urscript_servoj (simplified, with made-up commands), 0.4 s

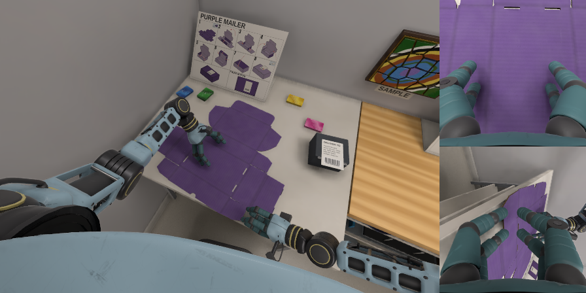R joints 29 59 -98 112 79 7 -49, 260 -49 860, 26 82 -51, 16 49 86, 12, tips 19 -14 131, 19 14 131, -19 14 131, -19 -14 131. L joints 31 13 -19 52 60 -89 -16, 477 130 847, -20 -60 -77, -95 31 0, 100, tips 19 58 131, 19 -58 131, -19 -60 131, -19 60 130. Torso joints 829. Base. Head 13 59. Camera 113 14 1514, 51 12 -85, 23 -97 0
right: servoj([0.5009, 1.0216, -1.7189, 1.9609, 1.3722, 0.1175, -0.8468])
right: rq_move(228)
right: set_thumb([0.019, -0.014, 0.131])
right: set_index([0.019, 0.014, 0.131])
right: set_middle([-0.019, 0.014, 0.131])
right: set_ring([-0.019, -0.014, 0.131])
left: servoj([0.5354, 0.2252, -0.3356, 0.9028, 1.0385, -1.5473, -0.2750])
left: rq_move(27)
left: set_thumb([0.019, 0.058, 0.131])
left: set_index([0.019, -0.058, 0.131])
left: set_middle([-0.019, -0.060, 0.131])
left: set_ring([-0.019, 0.060, 0.130])
set_torso([0.829])
set_base([0.000, 0.000, 0.0000])
set_head([0.2352, 1.0267])

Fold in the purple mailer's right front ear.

right: servoj([0.5157, 1.0131, -1.7259, 1.9518, 1.3639, 0.1151, -0.8274])
right: rq_move(229)
left: servoj([0.5415, 0.2144, -0.3347, 0.8546, 1.0406, -1.5277, -0.3036])
left: set_index([0.019, -0.058, 0.132])
left: set_middle([-0.019, -0.060, 0.132])
left: set_ring([-0.019, 0.052, 0.132])
set_torso([0.827])
